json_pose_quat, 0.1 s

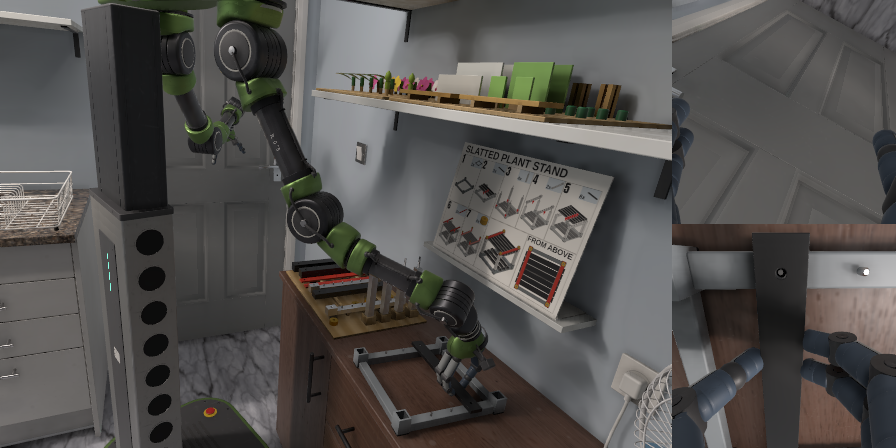R 345 -696 837, -1 4 -100, -95 31 3, 24, tips 0 -22 146, 12 20 146, -12 18 145. L 532 685 1111, 33 34 -88, -94 6 -33, 126, tips 0 75 145, 12 -74 147, -12 -74 147. Base. Camera -440 -1066 1471, 66 68 -32, 73 -67 8
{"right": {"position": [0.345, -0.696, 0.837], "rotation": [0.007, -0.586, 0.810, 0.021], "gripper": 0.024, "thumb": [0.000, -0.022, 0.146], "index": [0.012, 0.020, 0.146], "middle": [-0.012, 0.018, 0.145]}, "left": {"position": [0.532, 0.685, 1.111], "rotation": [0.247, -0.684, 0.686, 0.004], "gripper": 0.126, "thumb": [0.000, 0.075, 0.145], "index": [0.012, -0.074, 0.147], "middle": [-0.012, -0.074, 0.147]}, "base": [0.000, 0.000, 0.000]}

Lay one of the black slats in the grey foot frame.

{"right": {"position": [0.343, -0.695, 0.836], "rotation": [0.007, -0.591, 0.807, 0.024], "gripper": 0.009, "thumb": [0.000, 0.001, 0.136], "index": [0.012, 0.003, 0.140], "middle": [-0.012, 0.003, 0.139]}, "left": {"position": [0.531, 0.685, 1.111]}}
